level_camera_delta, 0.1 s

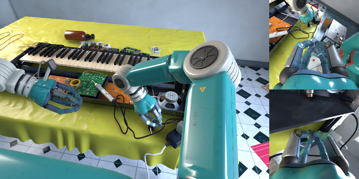R 94 519 402, 56 78 -28, 47 -58 -67, 9, tips 0 -15 122, 5 0 123, 0 7 125, -5 0 123. L -170 381 362, 87 50 -1, 45 -79 -43, 8, tips 0 11 123, 10 0 123, 0 -10 123, -10 0 123. Camera 559, 1 66 75, 100 -2 0

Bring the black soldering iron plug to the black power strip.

R500500500500500500491t500505498i490500494m500487493r510500494 L500500500500500500499t500501500i499500500m500500500r501500500
